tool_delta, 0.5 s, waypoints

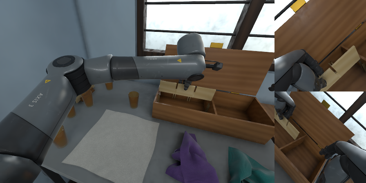R 447 212 274, -1 100 -1, 13 1 99, 96, tips 17 -13 122, 29 106 123, 6 107 125, -18 107 121. L 224 291 470, 1 100 4, -44 4 -90, 0, tips 17 -38 123, 24 -54 125, 6 -53 124, -13 -51 120. Base. Head 17 34. Camera 439, 0 56 83, 100 0 0

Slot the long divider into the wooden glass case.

R500500500 L500501512500500500501t502475490i499517493m500505498r500504498 B500500500
